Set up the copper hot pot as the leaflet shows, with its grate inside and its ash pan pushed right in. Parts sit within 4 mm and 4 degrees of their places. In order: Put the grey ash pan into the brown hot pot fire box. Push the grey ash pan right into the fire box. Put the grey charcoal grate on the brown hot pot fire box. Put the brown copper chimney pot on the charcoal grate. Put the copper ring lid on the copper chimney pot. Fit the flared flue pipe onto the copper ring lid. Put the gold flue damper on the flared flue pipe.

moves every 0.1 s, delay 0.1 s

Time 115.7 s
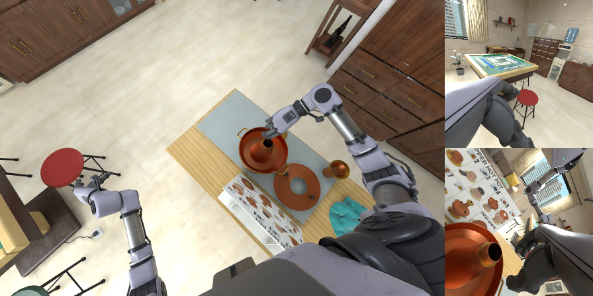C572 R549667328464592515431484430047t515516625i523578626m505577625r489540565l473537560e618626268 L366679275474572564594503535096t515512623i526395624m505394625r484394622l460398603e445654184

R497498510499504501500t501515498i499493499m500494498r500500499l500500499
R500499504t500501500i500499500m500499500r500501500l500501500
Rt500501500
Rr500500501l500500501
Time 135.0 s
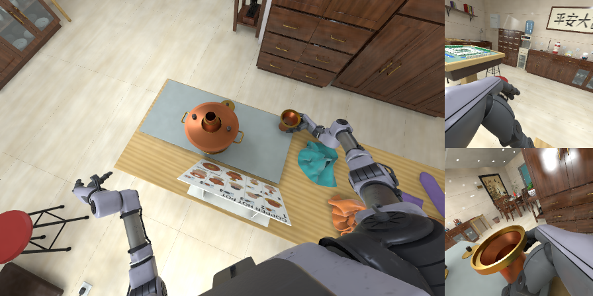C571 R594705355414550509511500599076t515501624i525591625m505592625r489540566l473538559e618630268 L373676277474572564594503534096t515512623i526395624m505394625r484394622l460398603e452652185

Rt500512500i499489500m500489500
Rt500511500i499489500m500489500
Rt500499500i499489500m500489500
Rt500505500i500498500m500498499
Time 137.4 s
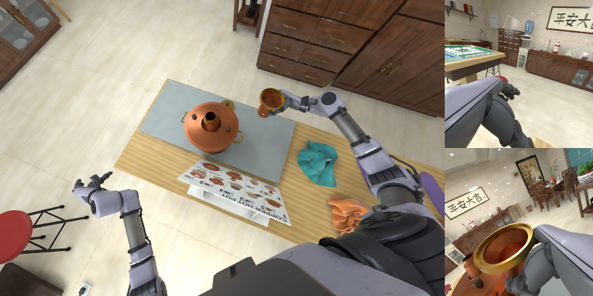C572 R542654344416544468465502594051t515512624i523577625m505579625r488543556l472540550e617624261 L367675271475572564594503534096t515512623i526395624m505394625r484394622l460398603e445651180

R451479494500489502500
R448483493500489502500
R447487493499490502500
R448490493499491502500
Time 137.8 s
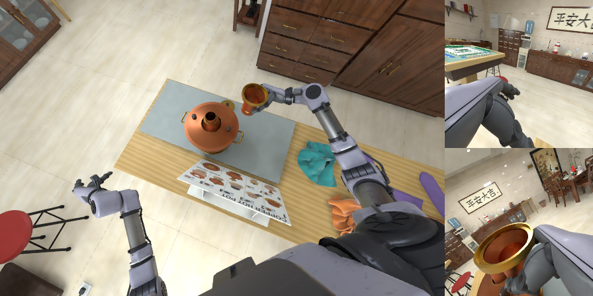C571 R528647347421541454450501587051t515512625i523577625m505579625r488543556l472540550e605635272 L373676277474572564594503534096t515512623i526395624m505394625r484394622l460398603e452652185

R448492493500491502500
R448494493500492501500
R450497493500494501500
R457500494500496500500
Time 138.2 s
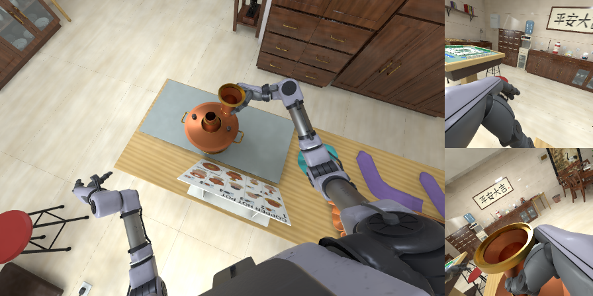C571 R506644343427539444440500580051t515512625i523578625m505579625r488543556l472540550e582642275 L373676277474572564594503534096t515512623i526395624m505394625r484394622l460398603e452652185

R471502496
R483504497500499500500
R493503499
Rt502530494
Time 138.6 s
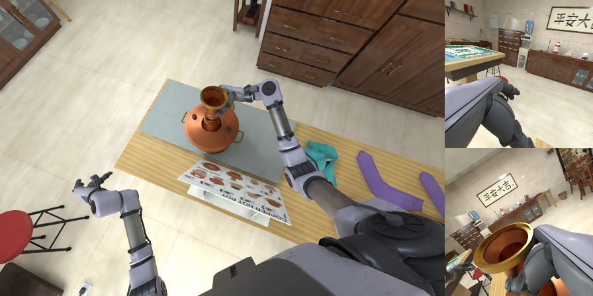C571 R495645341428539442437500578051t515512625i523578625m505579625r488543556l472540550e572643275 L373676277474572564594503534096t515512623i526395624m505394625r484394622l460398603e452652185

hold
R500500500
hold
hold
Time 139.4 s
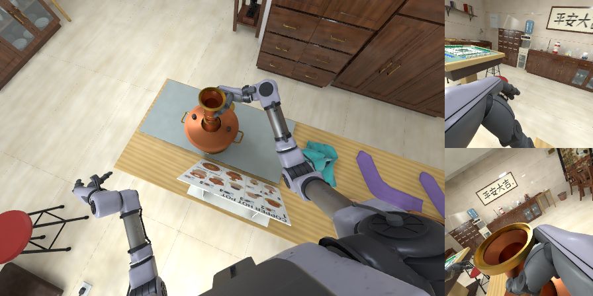C572 R488644335429543444438501578051t514512624i523577625m505579625r488543556l472540550e564643268 L367675271475572564594503534096t515512623i526395624m505394625r484394622l460398603e445651180

R501506500
R500504500
R498503499
hold
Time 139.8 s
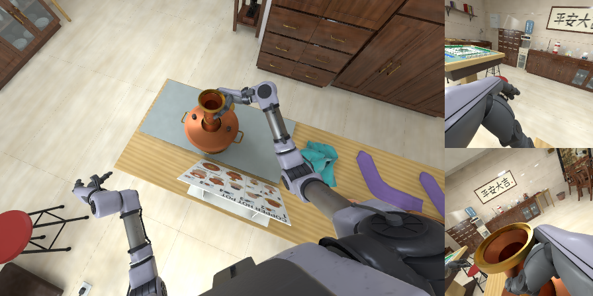C571 R494648340430544444438501579051t515512624i523578625m505579625r488543556l472540550e570644273 L373676277474572564594503534096t515512623i526395624m505394625r484394622l460398603e452652185

R498501499501500499500
R498502499502500497500
R498504498504499496500
R498506499505500495500
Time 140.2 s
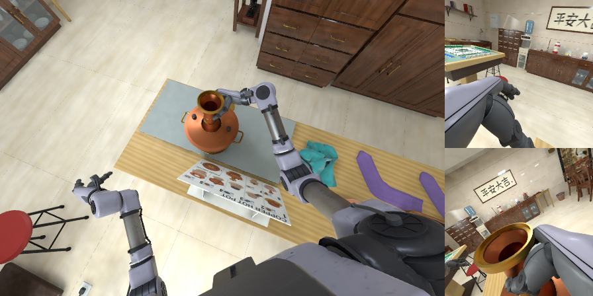C572 R487648334430546445438501579051t515512624i523578625m505579625r488543556l472540550e562644266 L367675271475572564594503534096t515512623i526395624m505394625r484394622l460398603e445651180

R499506499504500495500
R499506499503500496500t502523496i499489498m500489497
R500505500502500497500t500508499i500496499m500496499
R500503500t500499500i500501500m500501500
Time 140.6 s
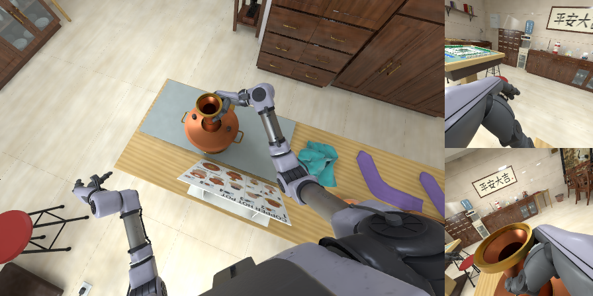C571 R493652339434554447438501578051t515512624i523578625m505579625r488543556l472540550e566645270 L373676277474572564594503534096t515512623i526395624m505394625r484394622l460398603e452652185

R500502500
Rt501500500i500501500m500501500
Rt501500500i500501500
Rt501498500i500503500m500503500
Rt500495500i501507500m500506500r500499503l500499502
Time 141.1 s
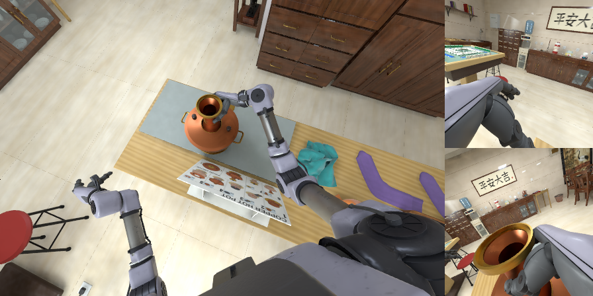C571 R493653339434554448438501578057t515509624i524580625m505582625r488543556l472540550e566645270 L373676277474572564594503534096t515512623i526395624m505394625r484394622l460398603e452652185

Rt500491500i501510500m500509500r500498506l500499504
Rt500488500i501511501m500510500r500497507l500499504
Rt500488499i501508500m500508500r500499506l500499505
Rr500500504l500499504
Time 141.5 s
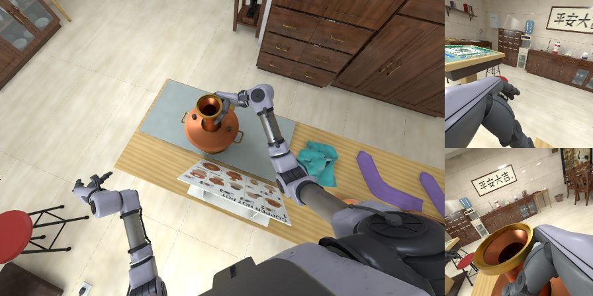C572 R486652334434554448438501579080t515497624i525593626m505593626r489540563l473539555e559644264 L367675271475572564594503534096t515512623i526395624m505394625r484394622l460398603e445651180

R501499501r500500503l500499504
R504496504i500501500l500499503
R509492508t500504501
R516487513t500505501
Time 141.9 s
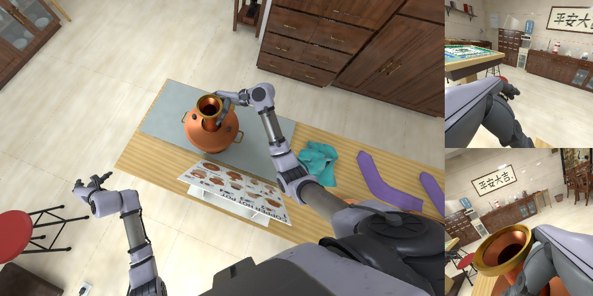C571 R495652341435555448438501579085t515494624i525594625m505594626r489540566l473537559e567645272 L373676277474572564594503534096t515512623i526395624m505394625r484394622l460398603e452652185

R522482518i500498500m500499500
R527481521501499499500t500506500i499495500m500496500
R530483521503499498500t500508500i499491500m500492500
R531488520508497495500t500510500i499490500m500490500
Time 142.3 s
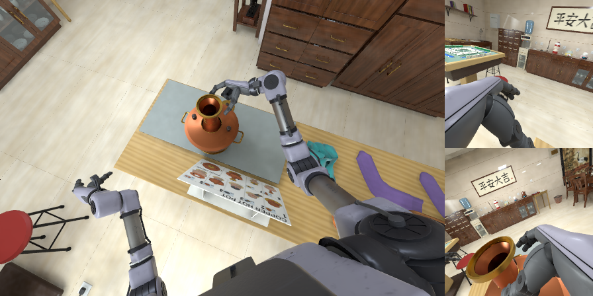C571 R506644349436557448437500578073t515502624i524589625m505591626r489540566l473537560e577639280 L373676277475572564594503534096t515512623i526395624m505394625r484394622l460398603e452652185

R532494519512496493500t500511500i499489500m500489500
R534499519515495491500t500511500i499489500m500489500
R534503517515495490500t500511500i500495500m500489500
R534508515515495490500t500509500i500495500m500495500
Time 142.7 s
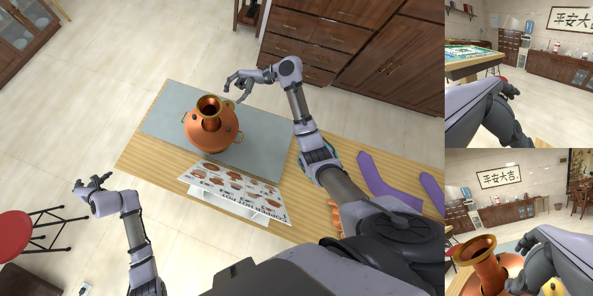C572 R514643352447573457432493573047t515515624i523577625m505577626r489540566l473537560e578633280 L367675271475572564594503534096t515512623i526395624m505394625r484394622l460398603e445651180

R533512514515495490500t500503500i500496500m500496500
R532516513515495490500t500503500
R531519512515495490500t500504499m500496499
R529520511514495491500t499500500m500500499
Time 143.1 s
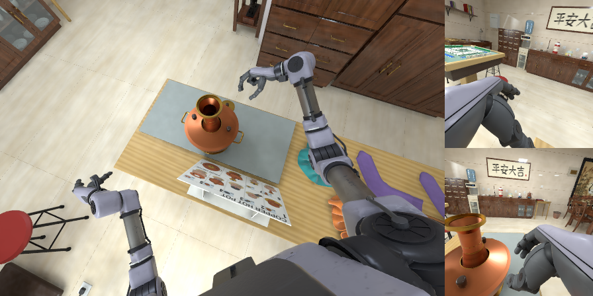C572 R528650358461588472426488566038t515520624i523573625m505573625r489540566l473537560e585631281 L367675271475572564594503534096t515512623i526395624m505394625r484394622l460398603e445651180

R527521510513495492500t500501500m500501500
R521517508510497494500t500499500
R515512506505499497500
R508507503
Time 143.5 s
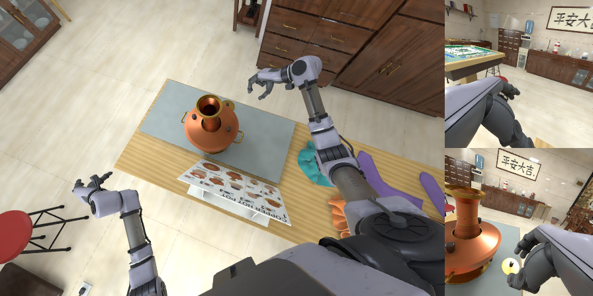C572 R537657362470594483422486560038t515520624i523573625m505574625r489540566l473537560e589630279 L367675271475572564594503534096t515512623i526395624m505394625r484394622l460398603e445651180

R503502501
hold
hold
B500500504
B501502517
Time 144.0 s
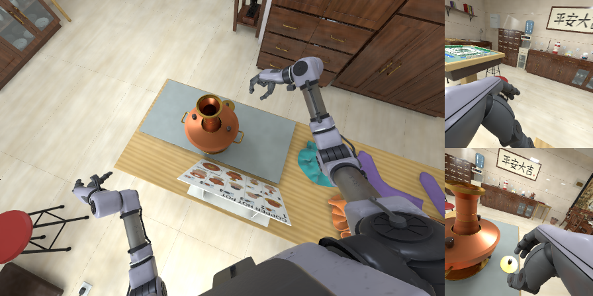C571 R544659368470594483421486560038t515520624i523573625m505574625r489540566l473537560e595631286 L373676276474572564594503535096t515512623i526395624m505394625r484394622l460398603e452652185

B501503534
B501505551
B500506559
B500506560
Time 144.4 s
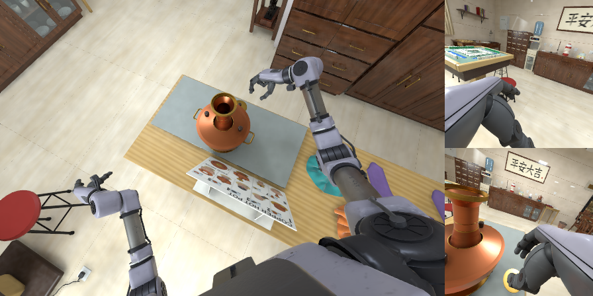C572 R527661367471594482419486557038t515520624i523573625m505574625r489540566l473537560e581634287 L359679269472572563592503538096t515512623i526395624m505394625r484394622l460398603e441655181

B501505555
B501504542
B500502523
hold
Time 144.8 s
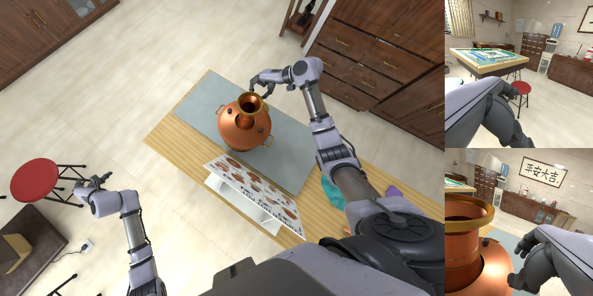C573 R535660360470594483421486560038t515520624i523573625m505574625r489540566l473537560e587633277 L364678268475572564594503534096t515512623i526395624m505394625r484394622l460398603e442653177

hold
hold
hold
hold
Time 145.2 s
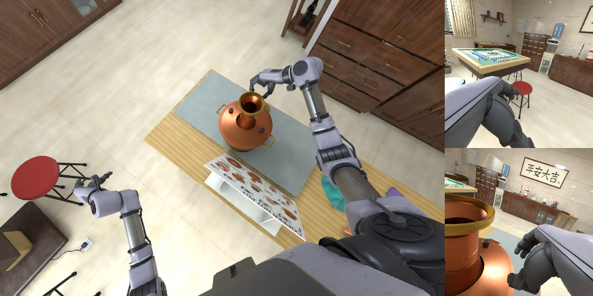C573 R537660359470594483422486561038t515520624i523573625m505574625r489540566l473537560e587633276 L365678269475572564594503534096t515512623i526395624m505394625r484394622l460398603e442653177

hold
hold
R504504502
R509508505501500499500
R516515510505498497500
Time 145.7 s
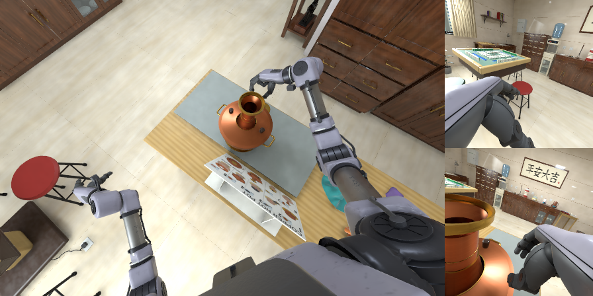C572 R539658367470594482421486559038t515520624i523573625m505574625r489540566l473537560e590629284 L367674272474572564593503536096t515512623i526395624m505394625r484394622l460398603e447650182

R521522514509497495500
R523526515512496493500
R522528514513496491500
R519530513514496491500
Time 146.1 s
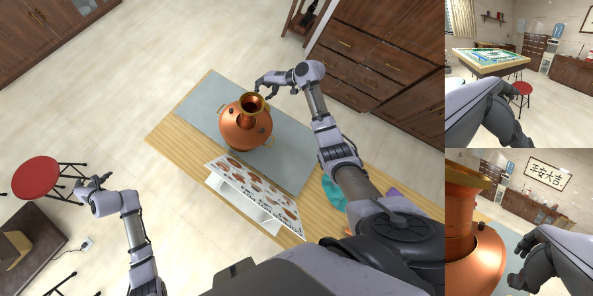C572 R546666372477597492417485554038t515520624i523573625m505574625r489540566l473537560e590628285 L368674272474572564593503536096t515512623i526395624m505394625r484394622l460398603e447650182

R516531512514495491500
R514533511515495491500
R512532509515495491500
R508533505514496490500
